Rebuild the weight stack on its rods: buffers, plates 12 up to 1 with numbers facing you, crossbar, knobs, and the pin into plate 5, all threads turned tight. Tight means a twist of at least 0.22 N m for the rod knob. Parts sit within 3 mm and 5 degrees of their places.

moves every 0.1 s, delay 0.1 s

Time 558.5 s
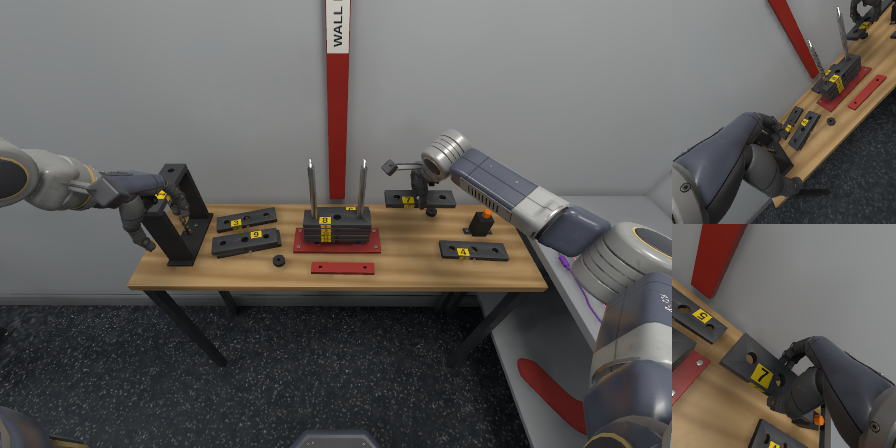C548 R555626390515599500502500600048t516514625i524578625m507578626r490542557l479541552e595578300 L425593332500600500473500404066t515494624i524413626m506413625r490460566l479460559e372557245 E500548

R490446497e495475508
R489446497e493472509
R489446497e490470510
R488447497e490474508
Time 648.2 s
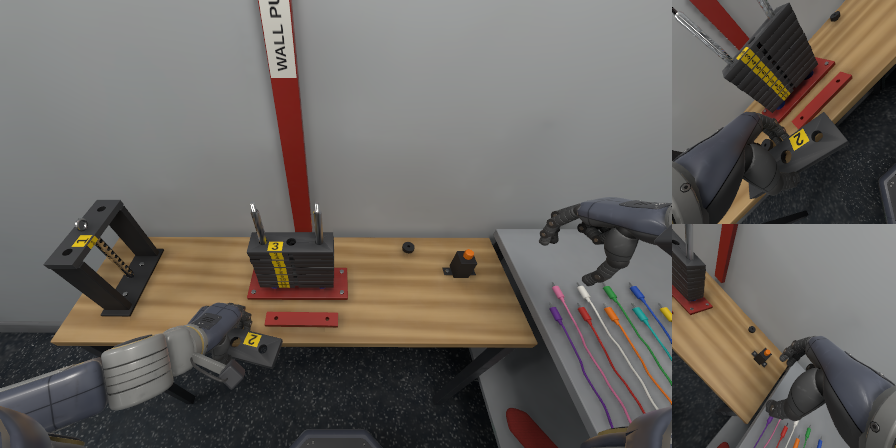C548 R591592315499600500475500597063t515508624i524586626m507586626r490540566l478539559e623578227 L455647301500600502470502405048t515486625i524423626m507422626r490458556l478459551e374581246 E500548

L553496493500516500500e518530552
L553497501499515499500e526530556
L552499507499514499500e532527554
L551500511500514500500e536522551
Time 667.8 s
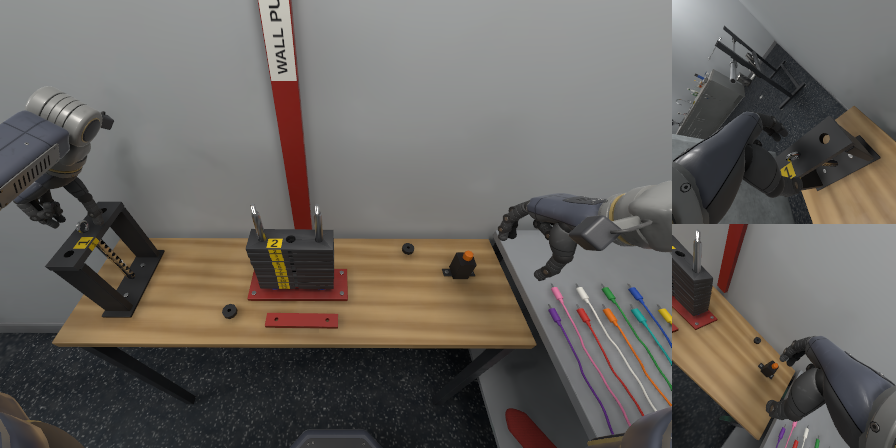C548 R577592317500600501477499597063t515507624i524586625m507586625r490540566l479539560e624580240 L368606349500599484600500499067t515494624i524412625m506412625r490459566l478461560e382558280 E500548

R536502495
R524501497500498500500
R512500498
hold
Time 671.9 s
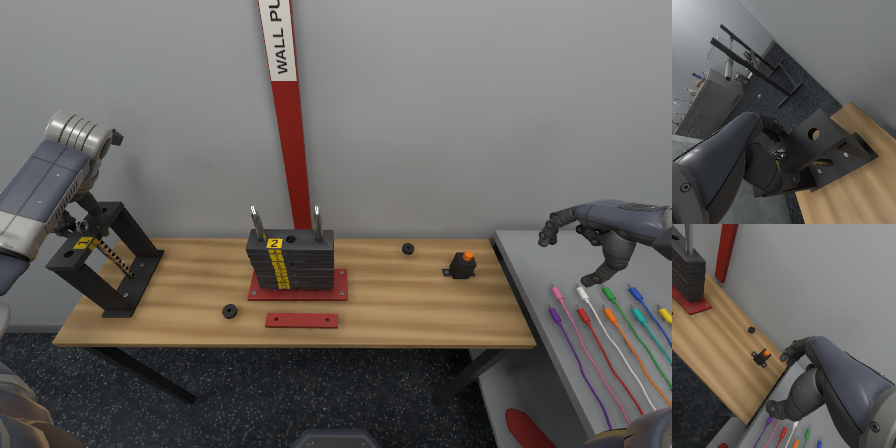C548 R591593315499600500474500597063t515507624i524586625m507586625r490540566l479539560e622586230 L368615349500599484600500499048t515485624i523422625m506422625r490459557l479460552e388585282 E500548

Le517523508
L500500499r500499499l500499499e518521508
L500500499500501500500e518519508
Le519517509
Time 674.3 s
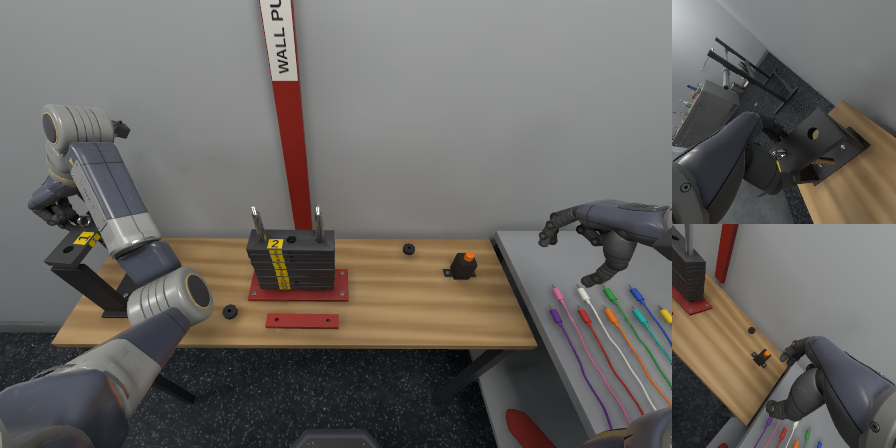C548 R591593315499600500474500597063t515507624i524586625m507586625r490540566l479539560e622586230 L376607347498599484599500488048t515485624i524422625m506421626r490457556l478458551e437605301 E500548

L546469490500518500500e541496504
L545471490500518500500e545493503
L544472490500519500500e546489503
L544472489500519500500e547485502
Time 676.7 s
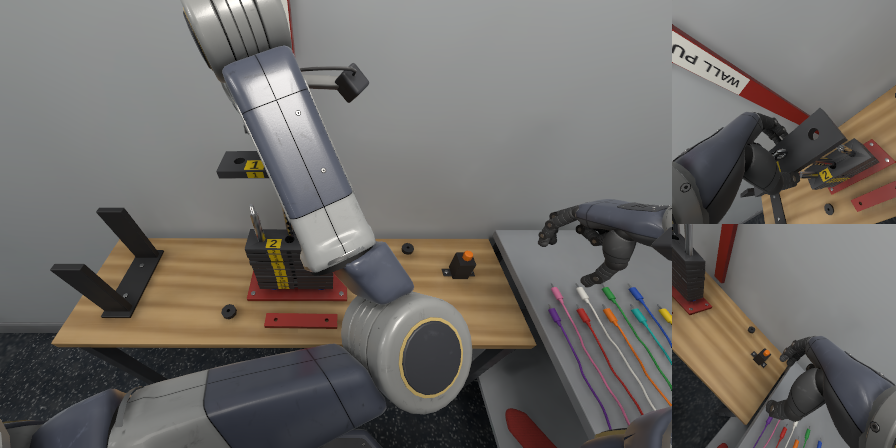C548 R590593315499600500474500597063t515507624i524586625m507586625r490540566l479539560e621586230 L475569345484599499499499400048t515485624i524422625m506421626r490457556l478458551e514568273 E500548

hold
L499495498501500500500
L499496498
L499498498500499502500
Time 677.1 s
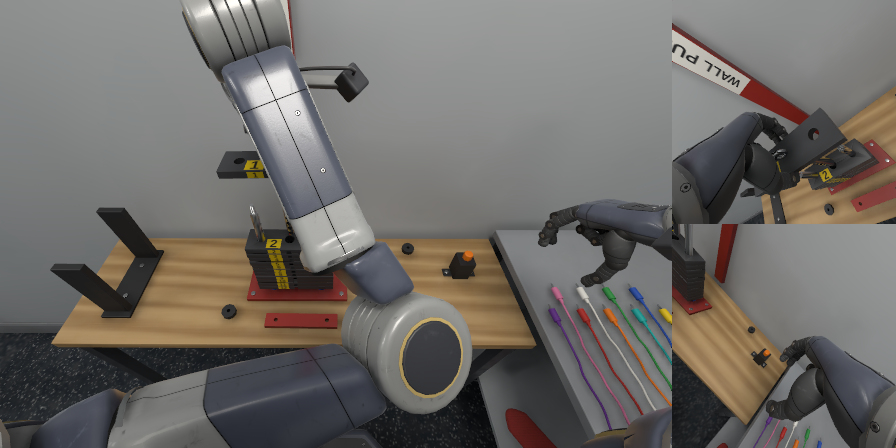C548 R590593315499600500474500597063t515507624i524586625m507586625r490540566l479539560e621586230 L475569345484599500499500400048t515485624i524422625m506421626r490457556l478458551e514568273 E500548

L499501498500498504500
L500506498t504461488m500520493
L500509497
L499511497e501509495
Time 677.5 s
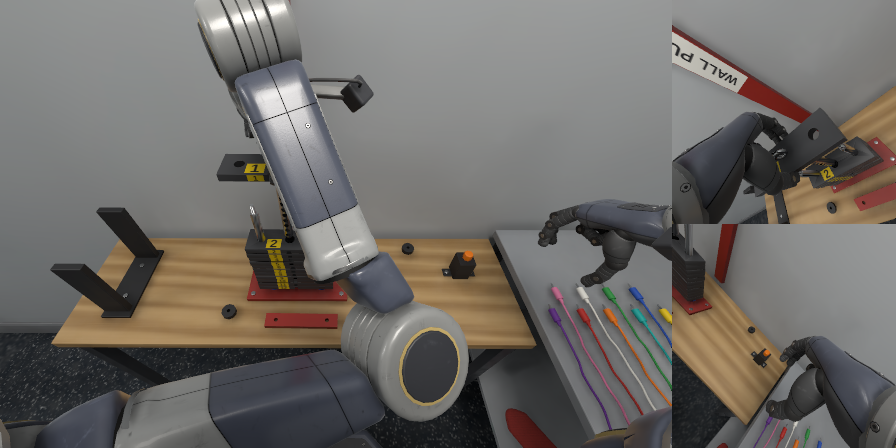C548 R590593315499600500474500597063t515507624i524586625m507586625r490540566l479539560e621586230 L475571345480598500501500400048t515485624i524422626m506421626r490457556l478458551e514571272 E500548

L499513498e501510494
L499520499e500516493
L500526499e499521491
L499525499e499521490
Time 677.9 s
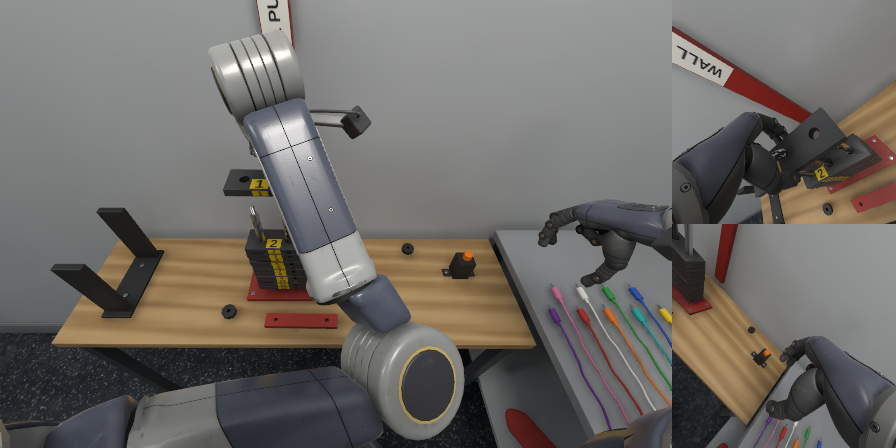C548 R590593315499600500474500597063t515507624i524586625m507586625r490540566l479539560e621586230 L475580345480598500501500400048t516485625i524422626m507422626r490457556l478458551e514577270 E500548

L499521498e498517492
L499517498e499514492
L500515498e498511494
L500515498e498511493
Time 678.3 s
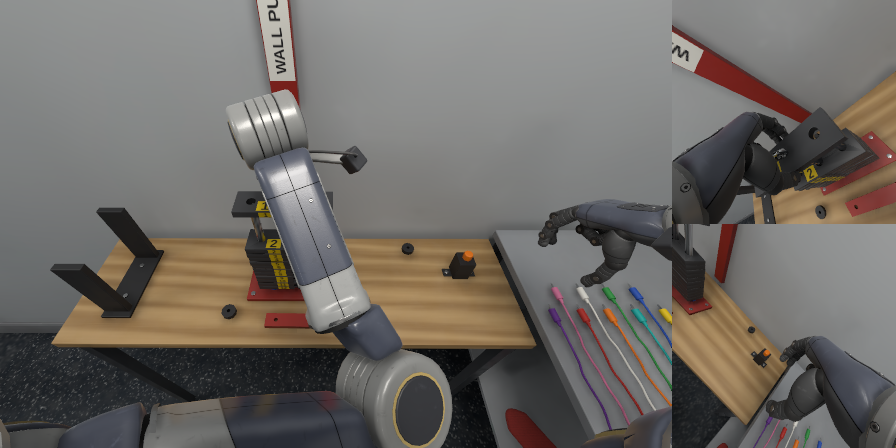C548 R590593315499600500474500597063t515507624i524586625m507586625r490540566l479539560e621586230 L475592345480598500501500400048t516485625i524422626m507422626r490457556l478458551e513586265 E500548

L499516499e497513494
L500523498e496516491
L500528498e495519488
L500526499e494518489
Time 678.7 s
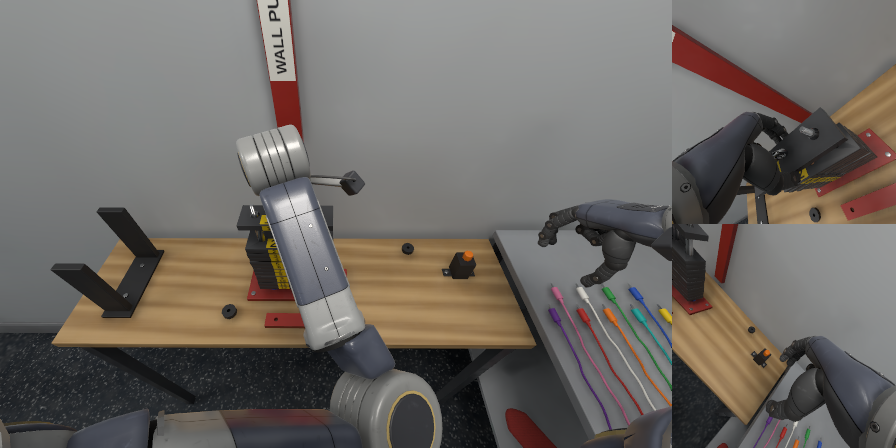C548 R590593315499600500474500597063t515507624i524586625m507586625r490540566l479539560e621586230 L475602345480598500501500400048t516485625i524422626m507422626r490457556l478458551e511593262 E500548

L500520499e495515491
L500512498e496509494
L500507498e498505496
L500501499e500501499
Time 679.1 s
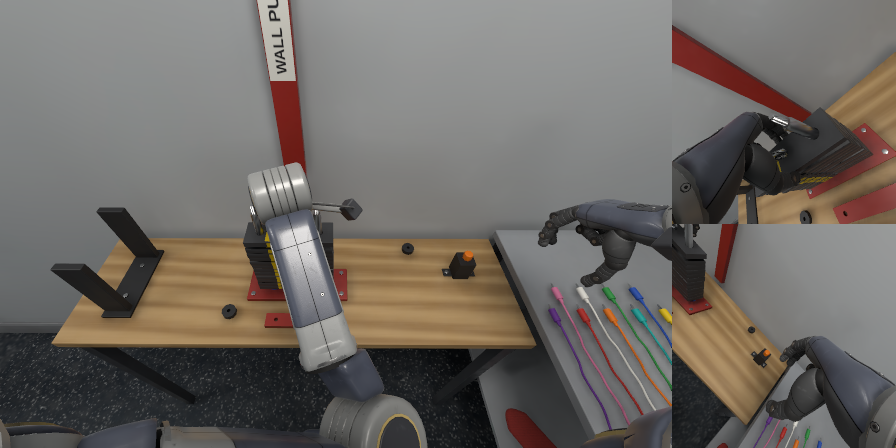C548 R590593315499600500474500597063t515507624i524586625m507586625r490540566l479539560e621586230 L475614345480598500501500400048t516485625i524422626m507422626r490457556l478458551e508601257 E500548

Le501499501
hold
hold
L499499498t501479496i498510498m499510497
Lt500499500i500500501m500501500
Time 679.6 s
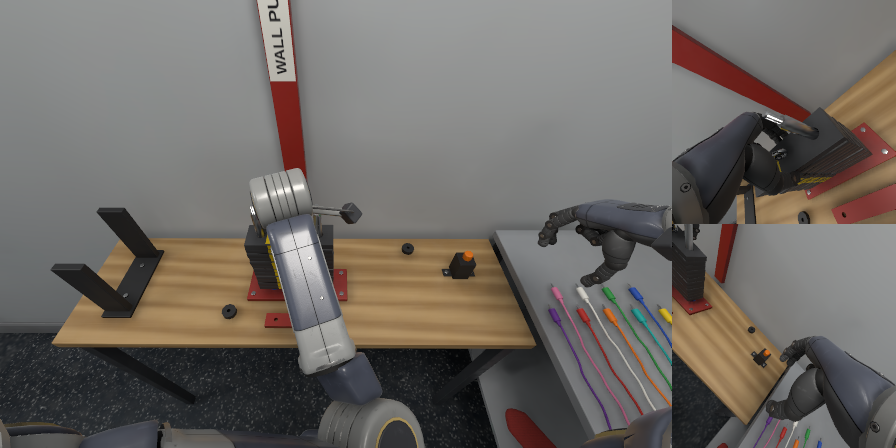C548 R590593315499600500474500597063t515507624i524586625m507586625r490540566l479539560e621586230 L475615345480598500501500400049t516486625i524422625m507421626r490457556l478458551e508601257 E500548

Lt500501500i500499500m500499500
L499499499t500503500i500498500m500498500
Lt500503500i500497500m500497500
Lt500508500i500493500m500493500r500501502l500501501
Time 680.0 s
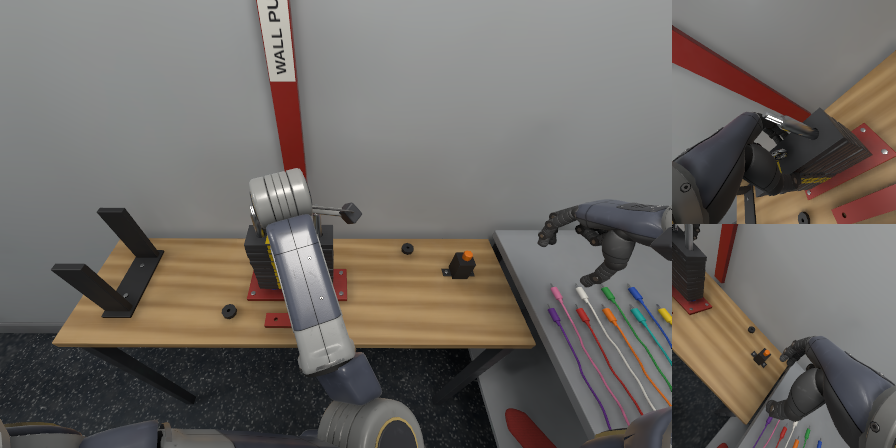C548 R590593315499600500474500597063t515507624i524586625m507586625r490540566l479539560e621586231 L475614346480598500501500400055t516489625i524418626m507418626r490457556l478458551e508601258 E500548

Lt500506500i500495500m500495500r500502506l501503503
Lt500502499i500498499m499498499r500501505l500501504
L499494499t500499500r500501503l500501503
L499484499r500500502l500499504
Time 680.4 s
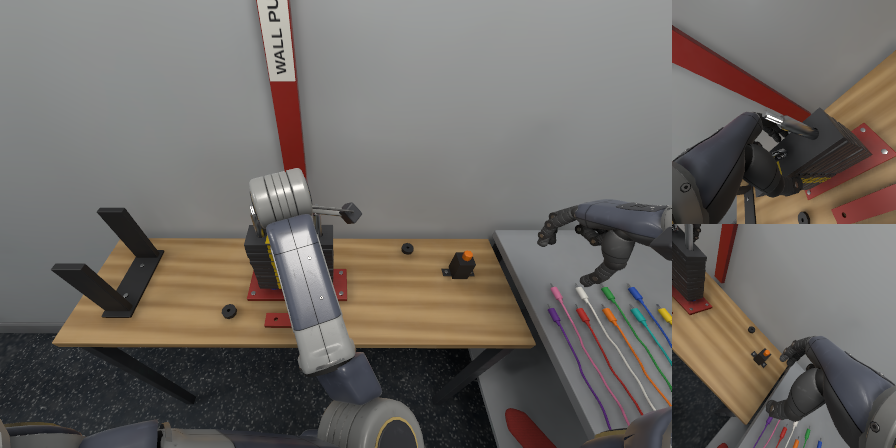C548 R590593315499600500474500597063t515507624i524586625m507586625r490540566l479539560e621586231 L475614346480598500501500400064t516494624i524414625m506414625r490459561l478460554e508601258 E500548

L499476495r500500502
L500471489500500499500t499499500r500500502e509482503
L500476476500500498500r500500502l500500501e509487492
L501489460500500497500r500500502e506501475
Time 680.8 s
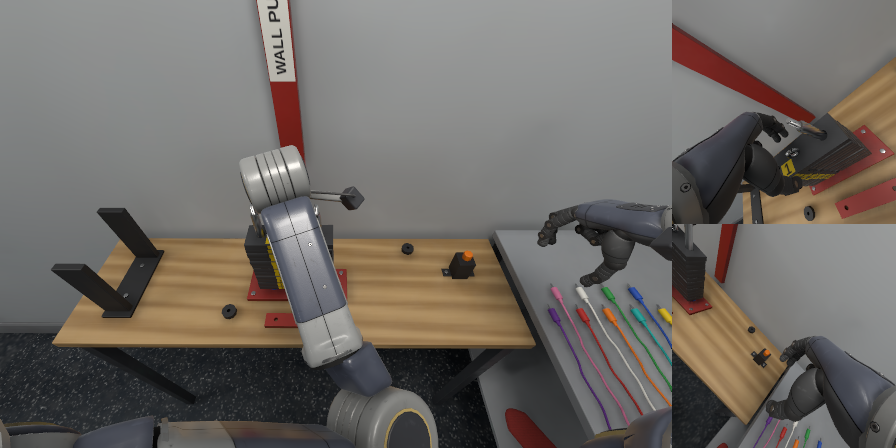C548 R590593315499600500474500597063t515507624i524586625m507586625r490540566l479539560e621586231 L476603340482598500501500400063t515492625i524414625m506414625r490459563l478460558e511594258 E500548

L503499449500501497500r500500502e501511462
L503504446500501497500r500500502l501501501e496515456
L502514453500501496500e489520456
L502530466499500496500e480528459
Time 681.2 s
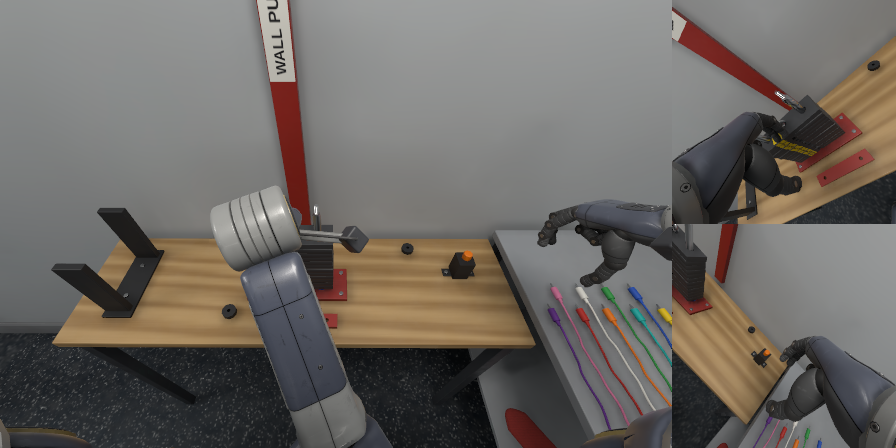C548 R590593315499600500474500597063t515507624i524586625m507586625r490540566l479539560e621586231 L477604321486599501499501400063t515492624i524414625m506414625r490459566l478460559e511599245 E500548

L501542483499500496500l500500501e473532465
L500549498500500496500e469531473
L499549505500500496500e470526480
L499544507500500496500e475519484
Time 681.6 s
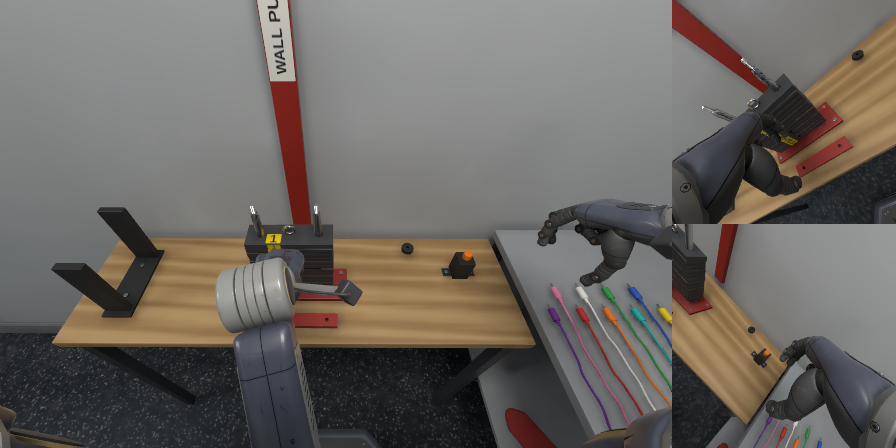C548 R590593315499600500474500597063t515507624i524586625m507586625r490540566l479539560e621586231 L478626316493600501499501400063t515492624i524414625m506414625r490459566l478461560e496615227 E500548

L499540507501500497500e497496484
L499543507501501497500e521475485
L501547506500501497500e521476492
L500540505500500497500e511487499
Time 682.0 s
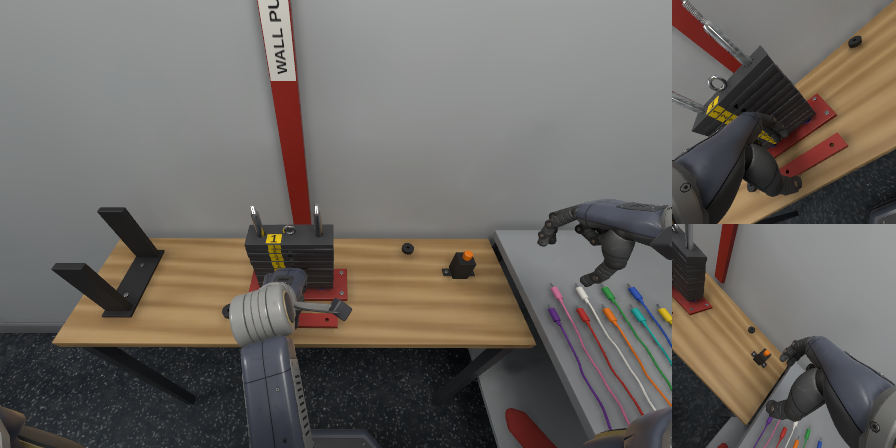C548 R590593315499600500474500597063t515507624i524586625m507586625r490540566l479539560e621586231 L478643319497600501498501400063t515492624i524414625m506414625r490459566l478461560e498611222 E500548

L499528504e508492502
L499514502e506494502
L499504500e503497500
hold
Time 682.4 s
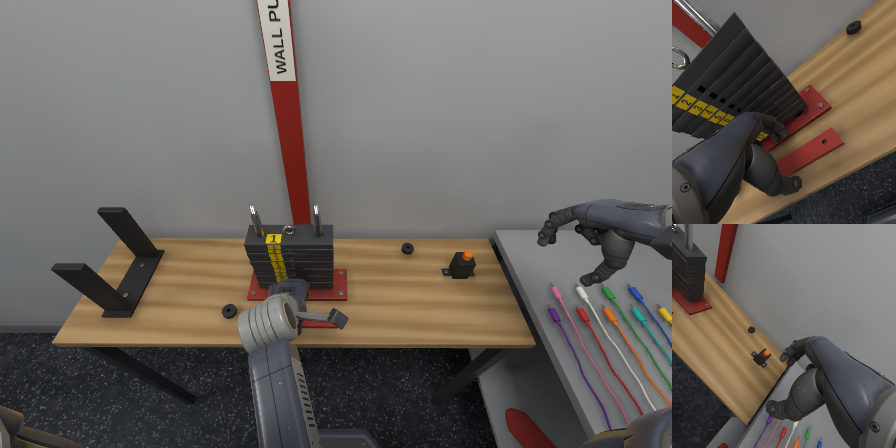C548 R590593315499600500474500597063t515507624i524586625m507586625r490540566l479539560e621586231 L479653321499600501498501400063t515492624i524414625m506414625r490459566l478461560e502607222 E500548

hold
hold
Lt500498500i500504500m500502500
Lt500496500i500506500m500505500
Lt500495500i500506500
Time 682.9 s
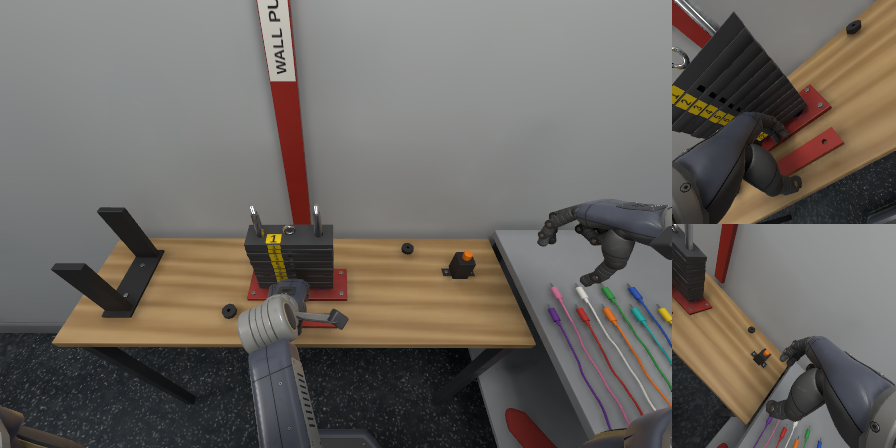C548 R590593315499600500474500597063t515507624i524586625m507586625r490540566l479539560e621586231 L478653321499600501498501400058t515491624i524418625m506416625r490459566l478461560e502607222 E500548

Lt500496500i500505500m500505500
Lt500496500i500504500m500505500
Lt500496500
Lt500498500i499501500m500501500
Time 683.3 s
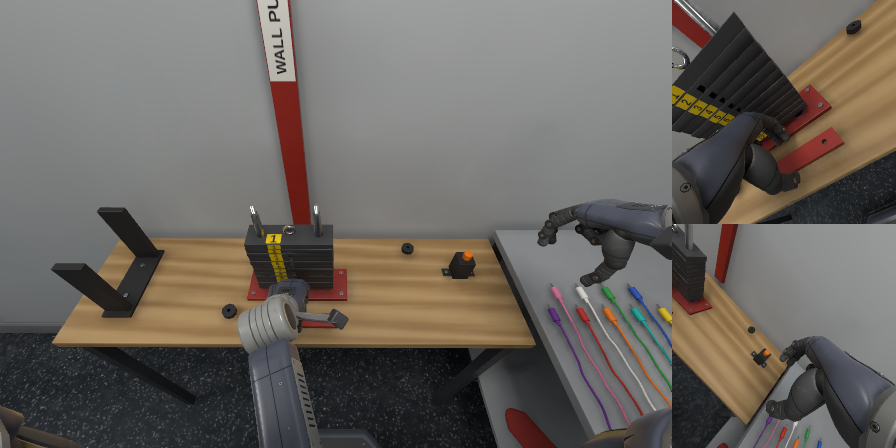C548 R590593315499600500474500597063t515507624i524586625m507586625r490540566l479539560e621586231 L478653321499600501498501400047t515485625i524423625m506422625r490459566l478461560e502607222 E500548

Lt501488498i499506499m500505499r500500498l501500498
Lt500498500i500501500m500501500r500501500l501500500
L499504499t500501500i500499500e501499500
L499510500i500497501m500498501r500500501e503497501
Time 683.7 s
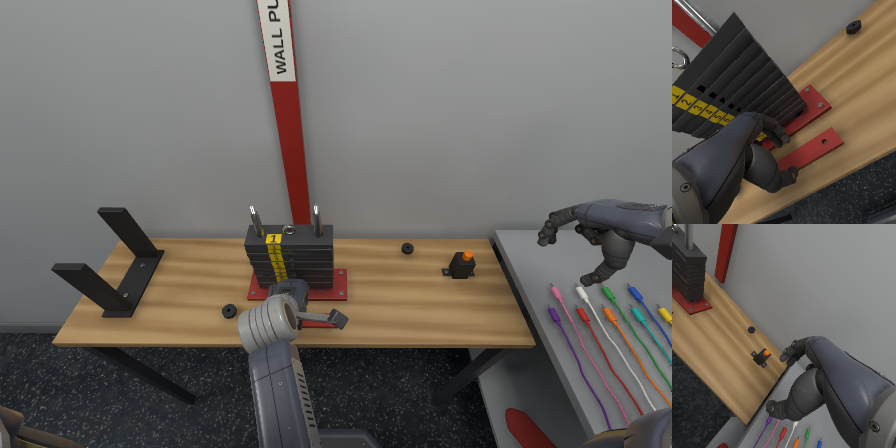C548 R590593315499600500474500597063t515507624i524586625m507586625r490540566l479539560e621586231 L478654321499600501498501400041t515481624i524425625m506424625r490460566l479461559e502607222 E500548

L499513500e505494502
L499514499e508491503
L499514499e507492504
L499512499e505495503
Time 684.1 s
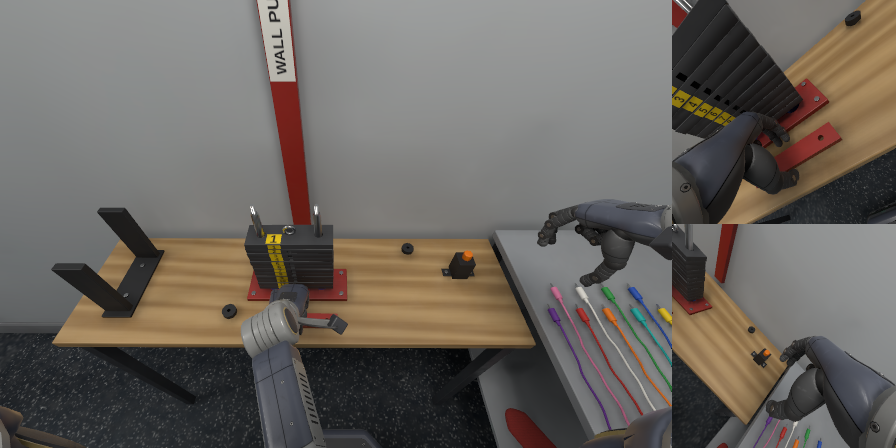C548 R590593315499600500474500597063t515507624i524586625m507586625r490540566l479539560e621586231 L478660321499600501498501400044t515483624i523423626m506423625r490460566l479461560e504605223 E500548

L499507499e503498502
Le501499501
hold
hold
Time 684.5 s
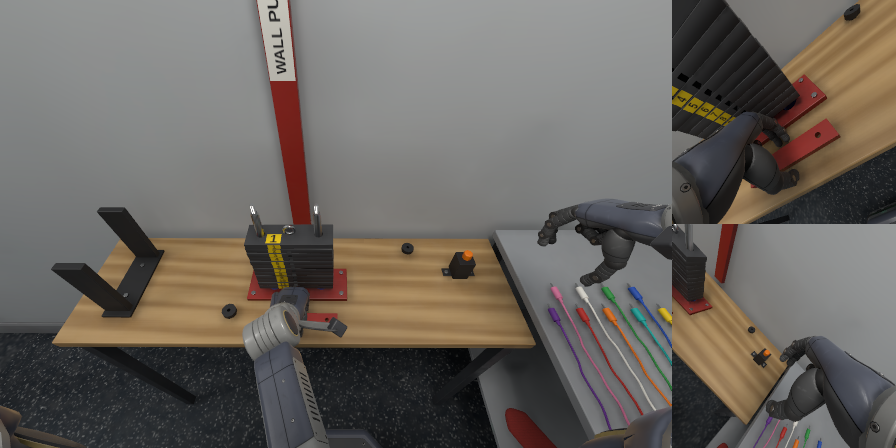C548 R590593315499600500474500597063t515507624i524586625m507586625r490540566l479539560e621586231 L478662321499600501498501400044t515483624i523423626m506423625r490460566l479461560e505604224 E500548

Lt500497500i500503500m500503500
Lt500489500i500511500m500511500
Lt500488500i500512500m500512500
Lt500489500i500513500m500512500
Lt500496500i500503499m500503499
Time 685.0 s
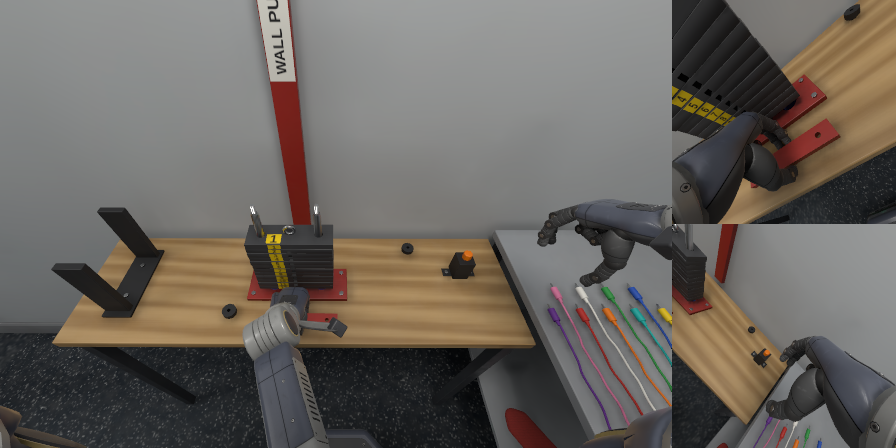C548 R590593315499600500474500597063t515507624i524586625m507586625r490540566l479539560e621586231 L478662321499600501498501400028t515476625i524432626m506432626r490460566l479461560e505604224 E500548

Lt502483495i499508497m500508496r500500498l500500498
Lt503468488i498514494m499513493r500500497
Lt504463484i497518493m499517491r500500497l500500497
Lm499517492r500500497
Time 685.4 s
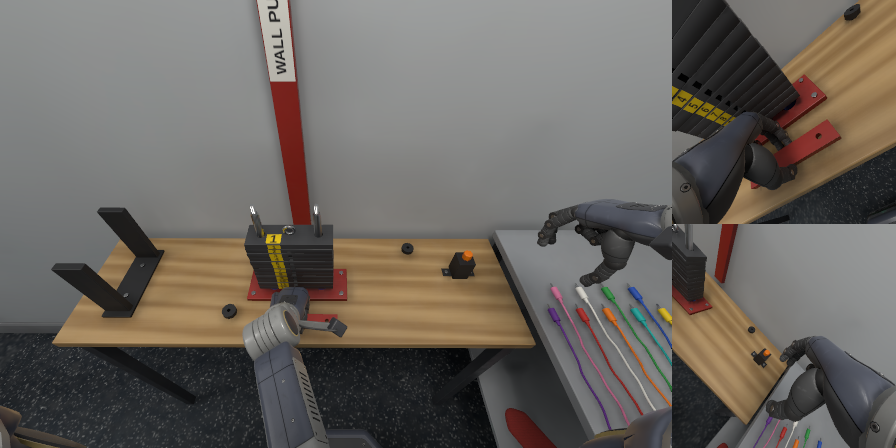C548 R590593315499600500474500597063t515507624i524586625m507586625r490540566l479539560e621586231 L478662321499600501498501400026t515475624i524433625m506433625r490460564l479460558e505604224 E500548

L499495500t504463484i497520493m500519492r500500497l501500498e504496501
L499489499r500500497l501499498e508489503
L499476497m499519492r500500497l500499498e516477505
L499463493e522463506
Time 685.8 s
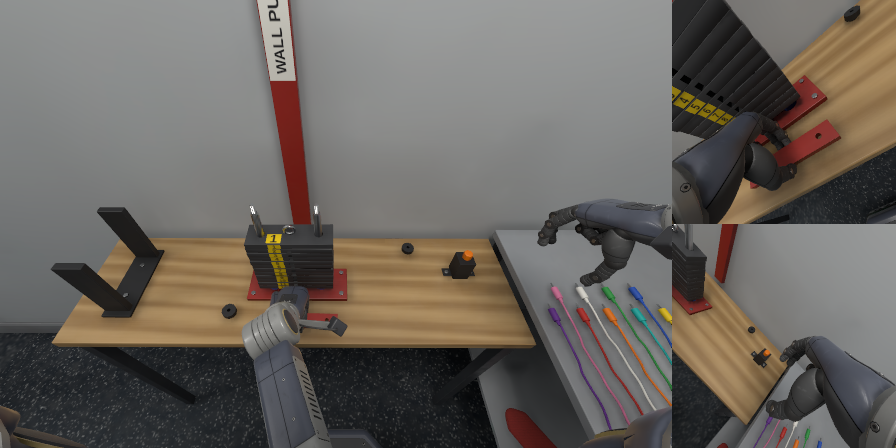C548 R590593315499600500474500597063t515507624i524586625m507586625r490540566l479539560e621586231 L478661321499600501498501400025t515474624i523433625m507433625r490460561l479460555e507601225 E500548

L499457487501500500500r500499497l500500498e522455501
L499455481e518450495
L498453482l500499498e513453493
L498451488e509459494
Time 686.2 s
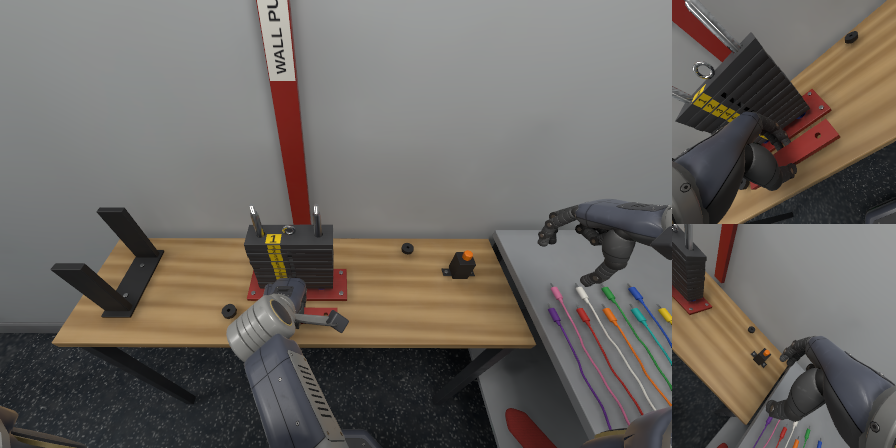C548 R590593315499600500474500597063t515507624i524586625m507586625r490540566l479539560e621586231 L478641315499600501498501400025t515474624i523433625m506433625r491459557l479459553e517578224 E500548

L498450496r499499499l500499499e507463501
L497449504e507463510
L496451512e507466519
L496453517r500498499e506478525
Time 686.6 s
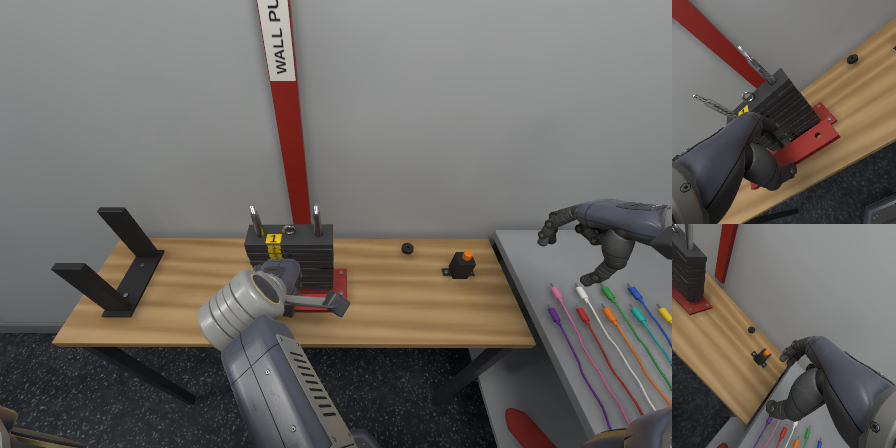C548 R590593315499600500474500597063t515507624i524586625m507586625r490540566l479539560e621586231 L478622314499600501498501400025t515474624i523433625m506433625r490458556l478458551e519566225 E500548

L496454522e505495530
L496456525e504501536
L495459529e502501542
Re500500500 L496462533e499498544
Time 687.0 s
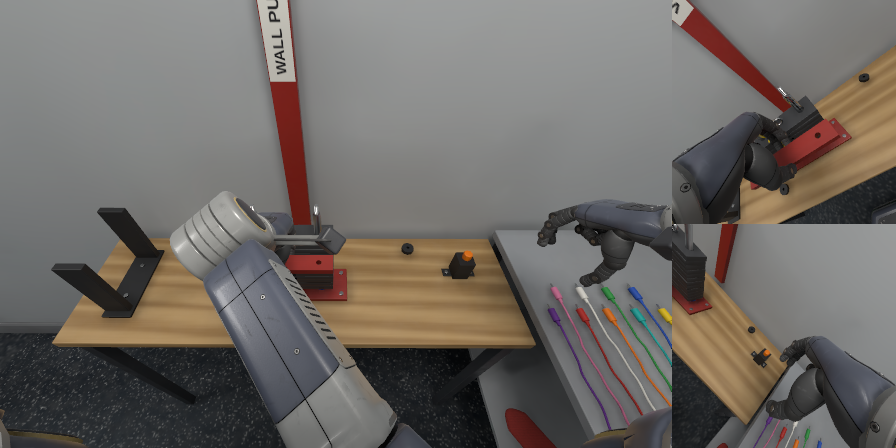C548 R590593315499600500474500597063t515507624i524586625m507586625r490540566l479539560e621586231 L476600325499600501498501400025t515474624i523433625m506433625r490457556l478458551e521561243 E500548

L497469536e497494541
L498476538e495489537
L498485532501499499500e494491529
L499492522e495495519
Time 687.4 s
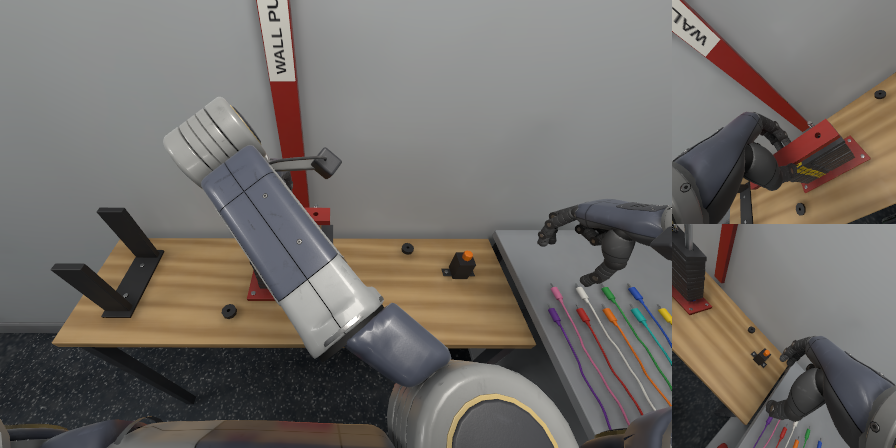C548 R590593315499600500474500597063t515507624i524586625m507586625r490540566l479539560e621586231 L475588341499600501499501400025t515474624i523433625m506433625r490457556l478458551e519557260 E500548

L499497511e497498510
Le499499503
hold
hold
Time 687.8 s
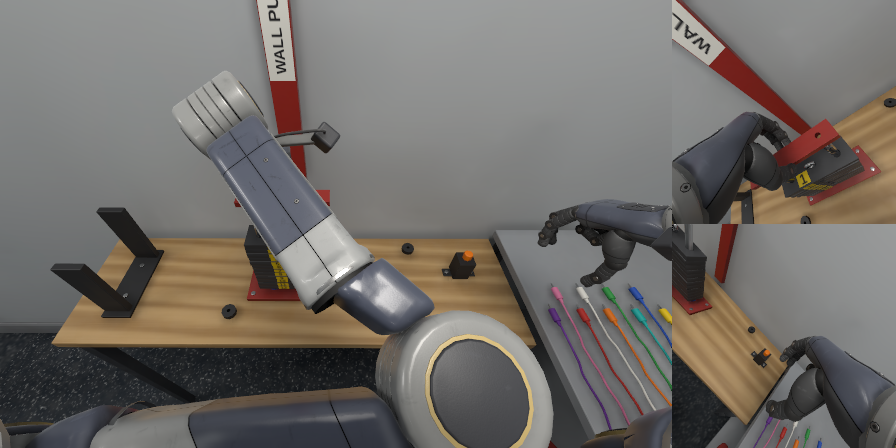C548 R590593315499600500474500597063t515507624i524586625m507586625r490540566l479539560e621586230 L475587346500600501499501400025t515474624i523433625m506433625r490457556l478458551e518557262 E500548

hold
L499498499
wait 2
L498497498
hold
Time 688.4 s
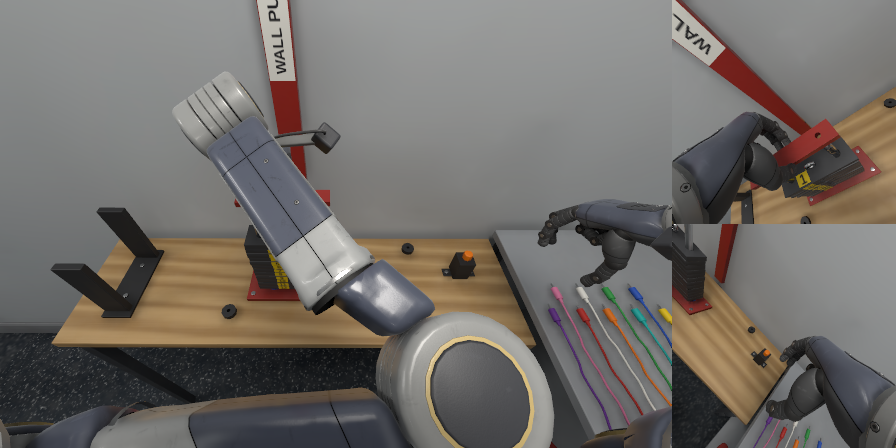C548 R590593315499600500474500597063t515507624i524586625m507586625r490540566l479539560e621586231 L475587346500600502499502400025t515474624i523433625m506433625r490457556l478458551e518557262 E500548

hold
hold
L499501498499501501500
L499504497
L498505497
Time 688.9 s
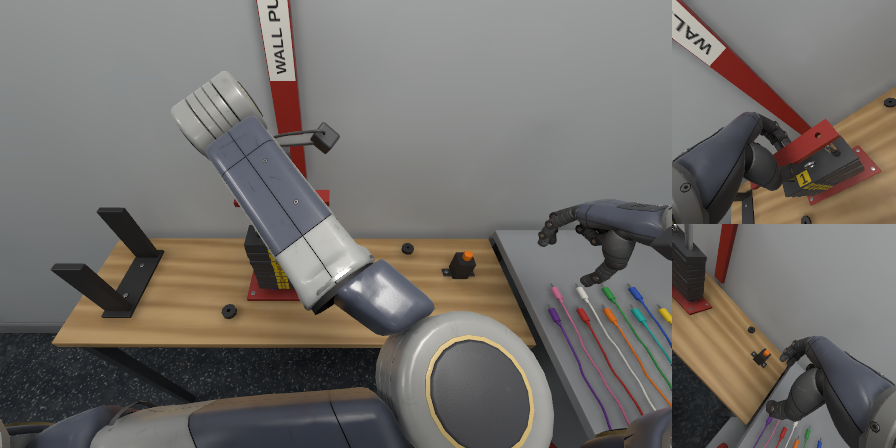C548 R590593315499600500474500597063t515507624i524586625m507586625r490540566l479539560e621586231 L475588346499600501499501400025t515474624i523433625m506433625r490457556l478458551e518557262 E500548

L498504498
L499506499
L499508499
L499509498
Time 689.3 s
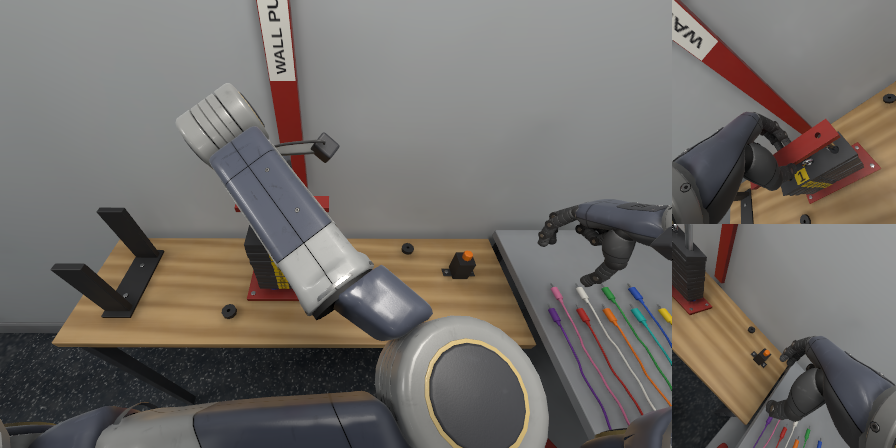C548 R590593315499600500474500597063t515507624i524586625m507586625r490540566l479539560e621586231 L474591345499600501498501400025t515474624i523433625m506433625r490457556l478458551e519559262 E500548

L499508498
L499504499
hold
hold
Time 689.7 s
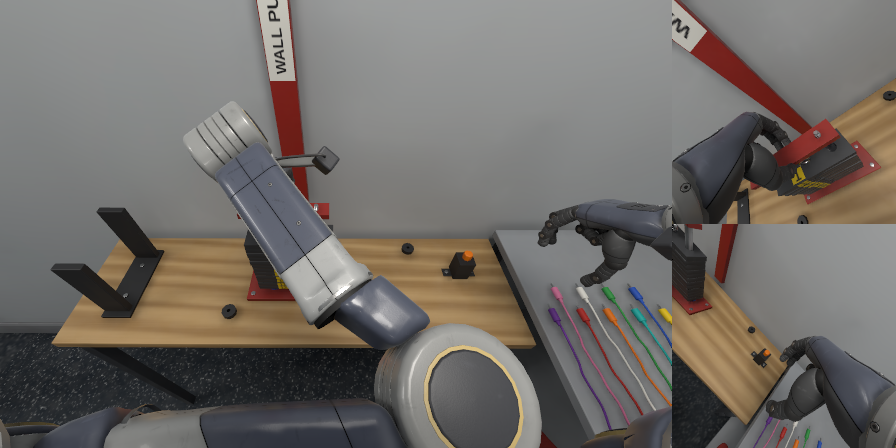C548 R590593315499600500474500597063t515507624i524586625m507586625r490540566l479539560e621586231 L474595345499600501498501400025t515474624i523433625m506433625r490457556l478458551e519561261 E500548

L499500499t502472490i499515496m500514495
Lt500490498i500505499m500505499
Lt500501500i500499500m500499500
Lt500502500i499498500m500498500
Lt500503500i499497500m500497500
Lt500503500i500496500m500496500
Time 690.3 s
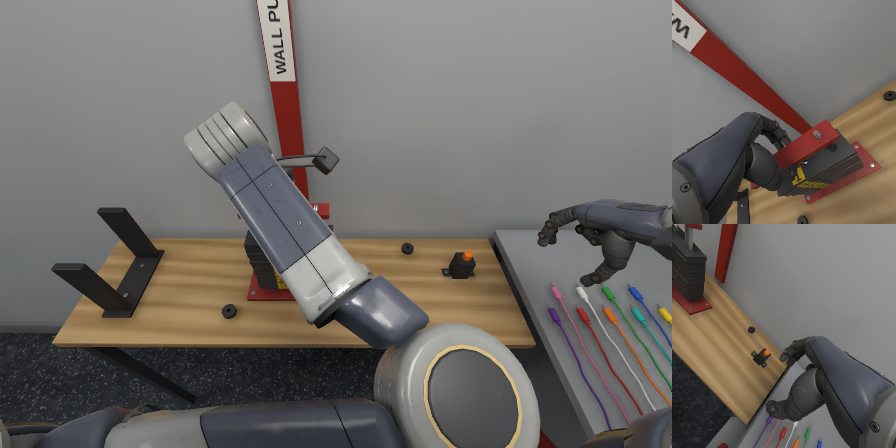C548 R590593315499600500474500597063t515507624i524586625m507586625r490540566l479539560e621586231 L474595345499600501498501400031t515477624i522430626m506430626r490457556l478458551e519562262 E500548

Lt500509500i501491500m500492500r500502504l501502502
Lt500507500i501494500l500501503
L499499498t500504500r500502506l500502506
Lm500499499r500500504
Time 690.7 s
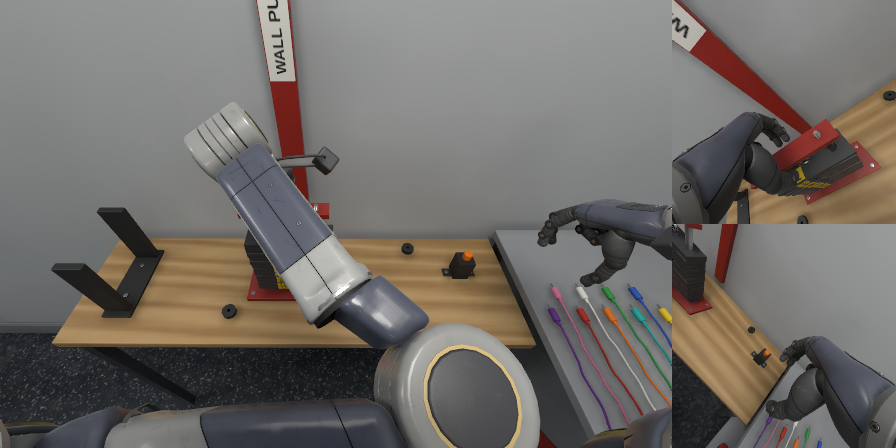C548 R590593315499600500474500597063t515507624i524586625m507586625r490540566l479539560e621586231 L474595345499600501498501400046t514484624i523423626m506423626r490459560l478460555e519562261 E500548

L499498499r500500504l500500503
L499489499l501500502e499491501
L497480497r500500502e499487502
L492478490500498500500r500500502e500489499
